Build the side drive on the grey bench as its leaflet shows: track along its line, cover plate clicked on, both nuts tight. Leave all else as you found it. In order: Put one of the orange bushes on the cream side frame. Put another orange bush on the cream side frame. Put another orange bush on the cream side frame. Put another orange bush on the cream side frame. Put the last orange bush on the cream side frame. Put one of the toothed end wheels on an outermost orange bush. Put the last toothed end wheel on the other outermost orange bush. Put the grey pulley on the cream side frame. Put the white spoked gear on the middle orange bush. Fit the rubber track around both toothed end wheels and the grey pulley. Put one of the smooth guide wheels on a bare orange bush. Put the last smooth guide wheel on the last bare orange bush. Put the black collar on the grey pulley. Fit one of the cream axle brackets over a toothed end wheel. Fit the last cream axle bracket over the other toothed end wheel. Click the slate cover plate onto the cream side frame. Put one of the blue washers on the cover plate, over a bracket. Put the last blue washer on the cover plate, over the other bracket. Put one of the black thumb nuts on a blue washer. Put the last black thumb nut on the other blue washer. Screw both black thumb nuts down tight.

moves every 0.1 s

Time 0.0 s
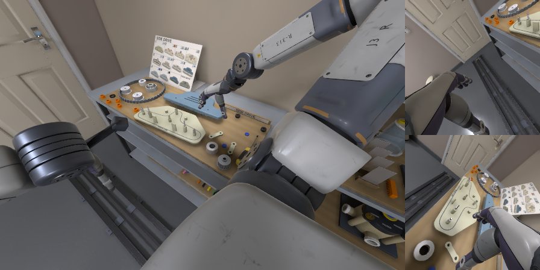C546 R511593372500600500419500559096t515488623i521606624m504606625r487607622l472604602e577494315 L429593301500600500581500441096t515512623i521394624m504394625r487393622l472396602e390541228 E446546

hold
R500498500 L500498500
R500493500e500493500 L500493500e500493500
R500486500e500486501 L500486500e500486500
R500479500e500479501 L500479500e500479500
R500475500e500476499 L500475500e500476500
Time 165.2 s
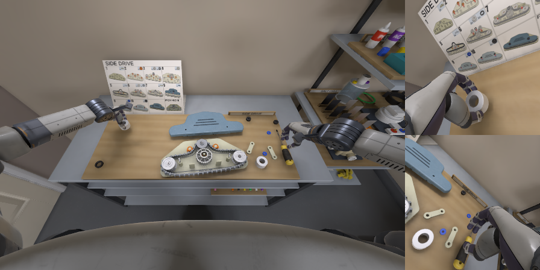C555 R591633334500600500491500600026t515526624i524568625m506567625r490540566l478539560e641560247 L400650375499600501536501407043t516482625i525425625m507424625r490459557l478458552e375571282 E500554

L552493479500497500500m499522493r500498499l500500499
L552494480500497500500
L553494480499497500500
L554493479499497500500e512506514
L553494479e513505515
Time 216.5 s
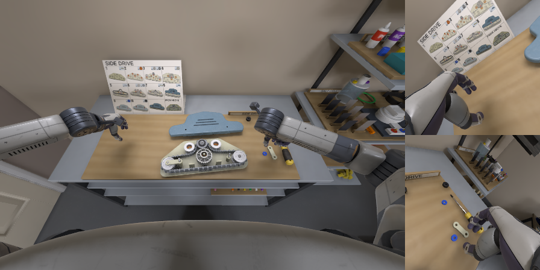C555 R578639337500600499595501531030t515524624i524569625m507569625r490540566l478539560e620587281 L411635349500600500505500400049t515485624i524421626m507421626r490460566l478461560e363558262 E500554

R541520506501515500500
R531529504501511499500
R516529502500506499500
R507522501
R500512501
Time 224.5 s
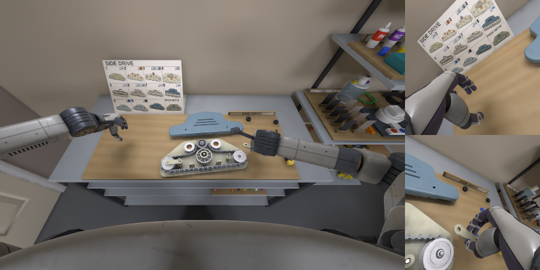C555 R557644335500600501544500590015t515532624i523562625m506563625r489542556l478542551e622586279 L411635349500600500505500400049t515485624i524421626m507421626r490460566l478461560e363558262 E500554

R477492498500480500500
R477492498500481500500
R477492498500481500500
R478492498500481500500
R478492497500481500500t500512497
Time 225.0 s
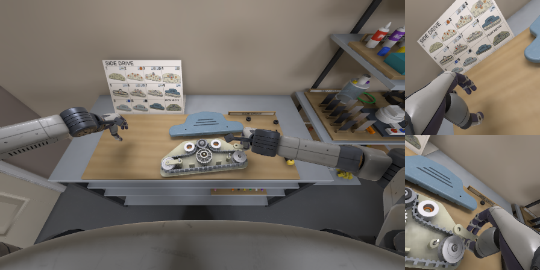C555 R545640334500600501511499599015t515532624i523562625m506563625r489542556l478542551e621585281 L411635349500600500505500400049t515485624i524421626m507421626r490460566l478461560e363558262 E500554

R479493497500482500500e499494506
R482494498500485501500e499493506
R486495499500489501500
R491496499500493500500
R496498499500496500500
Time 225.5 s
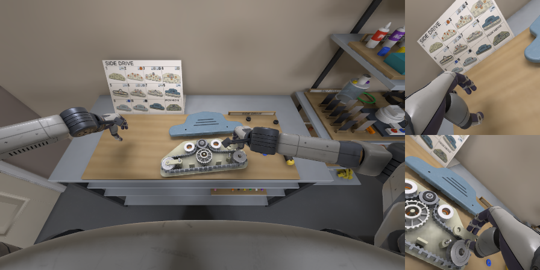C555 R538638333500600501490499600015t515532624i523562625m506563625r489542556l478542551e621582283 L411635349500600500505500400049t515485624i524421626m507421626r490460566l478461560e363558262 E500554

hold
hold
hold
hold
hold
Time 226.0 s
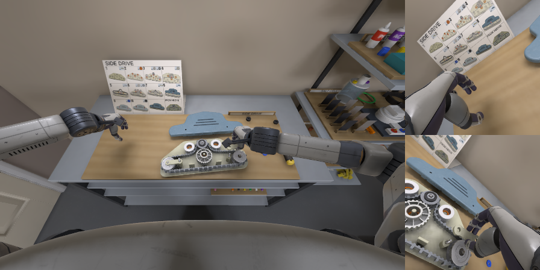C555 R538638333500600501490499599015t515532624i523562625m506563625r489542556l478542551e621582283 L411635349500600500505500400049t515485624i524421626m507421626r490460566l478461560e363558262 E500554

R500502495499501500500
R501504489499502500500
R502506486499503500500
R502508488499502500500
R501510493499501500500
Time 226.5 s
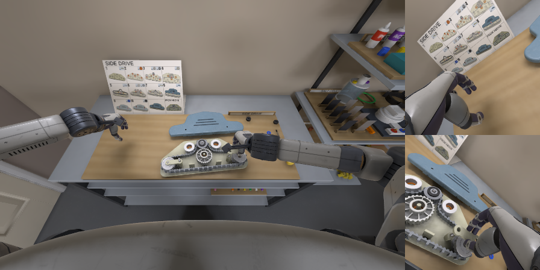C555 R539640328500600499493501600015t515532624i523562625m506563625r489542556l478542551e621584282 L411635349500600500505500400049t515485624i524421626m507421626r490460566l478461560e363558262 E500554

R500513497
R500514500
R500513500
R500512500
R500511500
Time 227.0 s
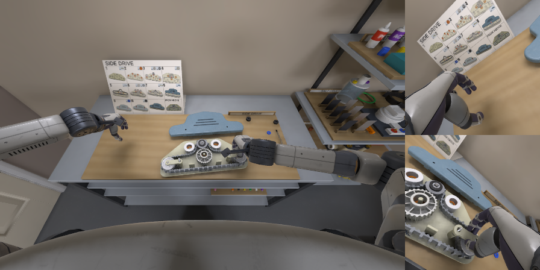C555 R539647328499600499493501600015t515532624i523562625m506563625r489542556l478542551e621586280 L411635349500600500505500400049t515485624i524421626m507421626r490460566l478461560e363558262 E500554

R500510500
R500508500
R500505500
hold
hold
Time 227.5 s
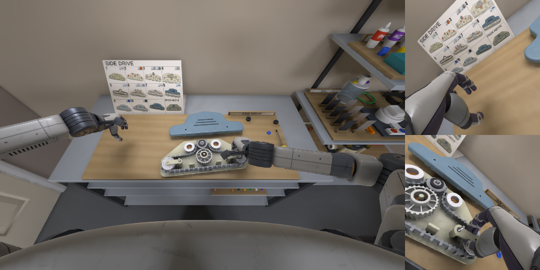C555 R539649328499600499493501600015t515532624i523562625m506563625r489542556l478542551e620588280 L411635349500600500505500400049t515485624i524421626m507421626r490460566l478461560e363558262 E500554

hold
hold
hold
hold
hold
